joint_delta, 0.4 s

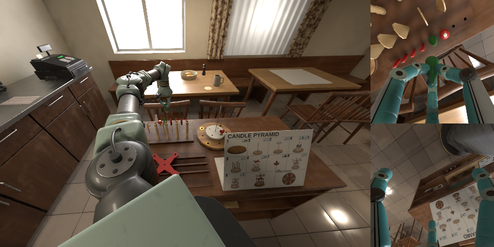R joints 105 45 -75 116 -121 138 114, 403 -204 391, 0 0 -100, 0 100 0, 142, tips 0 -82 147, 71 41 147, -71 41 147. L joints 90 78 -96 47 -121 102 87, 370 753 195, 0 5 -100, -86 50 3, 11, tips 0 14 146, 12 -7 146, -12 -6 146. Torso joints 447. Base. Head 56 41. Camera 73 72 671, 42 62 -66, 83 -56 0

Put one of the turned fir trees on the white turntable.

L519480507685466535516489t500491495i488507494m513507493 B500500500 E499500
